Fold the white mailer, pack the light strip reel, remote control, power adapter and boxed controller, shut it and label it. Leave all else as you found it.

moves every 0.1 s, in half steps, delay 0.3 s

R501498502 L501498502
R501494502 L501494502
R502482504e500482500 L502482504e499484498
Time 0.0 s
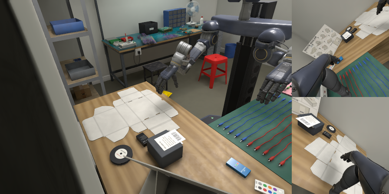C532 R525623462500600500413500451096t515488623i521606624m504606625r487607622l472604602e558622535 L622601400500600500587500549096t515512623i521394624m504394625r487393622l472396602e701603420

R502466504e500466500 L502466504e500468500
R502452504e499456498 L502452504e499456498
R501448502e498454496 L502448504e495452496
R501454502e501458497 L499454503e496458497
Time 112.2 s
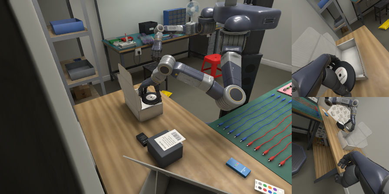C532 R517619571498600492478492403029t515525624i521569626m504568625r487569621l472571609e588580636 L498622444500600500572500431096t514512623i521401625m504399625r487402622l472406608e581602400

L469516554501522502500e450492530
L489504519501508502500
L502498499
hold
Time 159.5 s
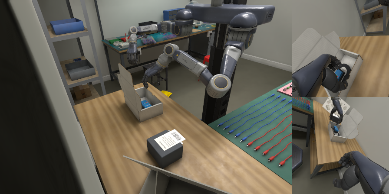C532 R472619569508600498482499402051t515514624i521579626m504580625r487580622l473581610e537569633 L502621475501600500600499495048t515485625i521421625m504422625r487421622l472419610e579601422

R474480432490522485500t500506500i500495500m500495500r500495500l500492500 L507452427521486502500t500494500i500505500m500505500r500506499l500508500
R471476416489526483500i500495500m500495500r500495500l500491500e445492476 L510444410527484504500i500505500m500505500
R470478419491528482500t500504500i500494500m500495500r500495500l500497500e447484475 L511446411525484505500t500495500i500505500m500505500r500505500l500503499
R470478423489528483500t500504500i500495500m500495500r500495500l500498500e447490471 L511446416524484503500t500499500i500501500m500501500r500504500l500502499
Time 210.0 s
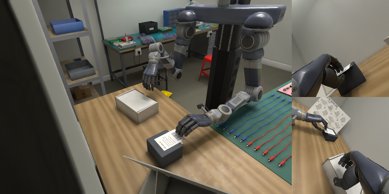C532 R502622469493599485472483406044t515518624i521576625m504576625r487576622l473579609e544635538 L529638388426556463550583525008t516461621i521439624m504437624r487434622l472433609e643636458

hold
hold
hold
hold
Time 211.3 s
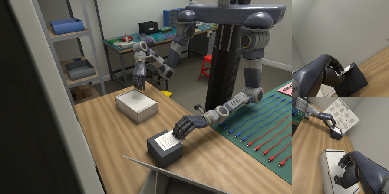C532 R486623474497600494500494400032t515523624i521570625m504568625r488568622l472571609e526627534 L525636386426556462550583525006t515464624i521442625m504444626r487443622l472441609e641635453

R438498516512468501500t500503500m500499500 L491458496t500496499i500501500m500502499r500504500l500504500
R440498515512468501500t500508499i500496499m500498500 L496458497t501492497i500503498m500502498
R440500515512470501500t499500500i500499500m500501500 L504456503t501487495i499505497m500504498e516472452
R441500517512468501500t500498501i500501501 L510456506t501487495i499506497m500504498e518472460
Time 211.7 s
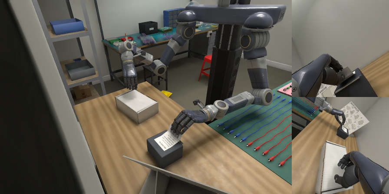C532 R472623477498600502524503403027t515526624i521568625m504566625r488568622l472570609e513618533 L523627384426556462550583525000t515461625i521446626m504448626r487449622l473447609e645631439

R439500518512468501500t500496501 L515460508t501487495i499507497m500505498r500501500l500502500e521468462
R438500516512470501500 L524468512e528474475
R444500513512472501500 L528476519l500501500e530482489
R469498509507482501500 L522482529e522490495
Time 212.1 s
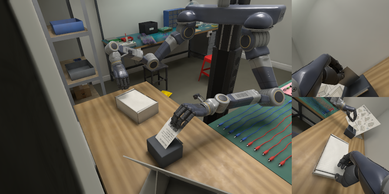C532 R458623481497599511548511413024t515528624i521567625m504567625r488568622l472570609e501604531 L523618384426556462550583525000t515459624i520446625m504448626r487452622l472450609e649624428

L508486541501498502500e506498499
L477492561500496500500e473512505
L448496578500496500500
R501502502500500500500 L435502585500494500500
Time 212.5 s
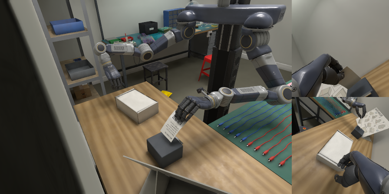C532 R446623484495598518564517425027t515526624i521568626m504567625r488568622l472570609e493587527 L528613388426556462550583525000t515458624i520447625m504449626r487452622l472451609e655620425

L435502585500494500500
R503498501 L437502584500494500500
L440500585498494501500
L438500586498494501500
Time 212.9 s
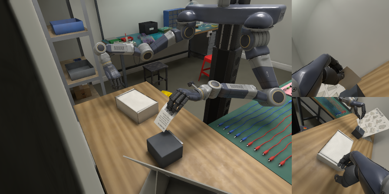C532 R446623484494598518564517425027t515526624i521568626m504567625r488568622l472570609e493587527 L518612404427556460549583527000t515458624i520447625m504449626r487452622l472451609e645624427

L436502586
L436500586501496502500
L438500586501494502500e396476508
R503498501 L438500586498494501500e395470515
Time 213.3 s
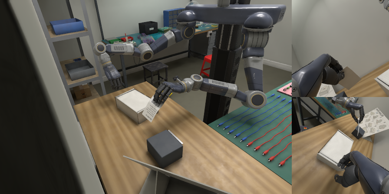C532 R446623484494598518564517425027t515526624i521568626m504567625r488568622l472570609e493587527 L504613422430556456548583529000t515458624i520447625m504449626r487453622l472451609e626627430

L436500586498496501500e398468529
L437500588500496500500t500488496i500507498m501506497e403466543
L439500587500496500500e407462554
L438500586500494500500e414458564
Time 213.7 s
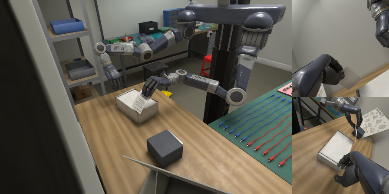C532 R446623484494598518564517425027t515526624i521568626m504567625r488568622l472570609e493587527 L489613440432556453546583531000t515458624i520447625m504449626r487453622l472451609e604623433

L443500578e423458569
L467498550500498500500
hold
hold
